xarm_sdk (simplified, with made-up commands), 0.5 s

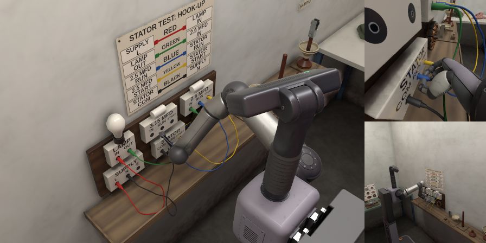R 565 -136 96, 71 5 -70, -8 -99 -15, 0, tips 12 31 90, 15 50 93, 6 37 55, -9 35 48. Base. Camera -167 515 1181, 52 -50 -70, -70 -71 -1
arm.set_servo_cartesian([564.7, -135.8, 95.9, -168.0, -44.5, -12.8])
arm.set_gripper_position(0)
arm.move_thumb(12.3, 31.4, 90.4)
arm.move_index(15.0, 49.8, 92.7)
arm.move_middle(5.5, 37.0, 55.2)
arm.move_ring(-8.7, 35.4, 48.4)
base.move(0.0, 0.0, 0.0)

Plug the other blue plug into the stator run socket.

arm.set_servo_cartesian([563.3, -135.9, 96.1, -168.0, -44.5, -12.8])
arm.set_gripper_position(141)
arm.move_thumb(14.3, 21.5, 90.2)
arm.move_index(14.0, 58.2, 91.7)
arm.move_middle(5.5, 36.2, 62.3)
arm.move_ring(-8.6, 33.7, 58.7)
base.move(-0.1, 0.0, 0.0)
